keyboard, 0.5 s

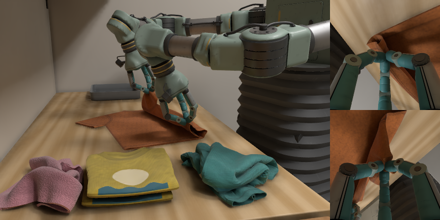R -54 192 1061, 36 92 14, 85 -39 34, 2, tips 0 -10 142, 7 3 141, -8 3 141. L 60 237 831, 40 90 15, -84 43 -33, 0, tips 0 10 143, 5 -3 141, -6 -3 141. Base. Camera 289, 0 24 97, 100 0 0

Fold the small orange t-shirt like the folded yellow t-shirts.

R> w2 z16 L> a1 w1 z21 B 0 0 0.3
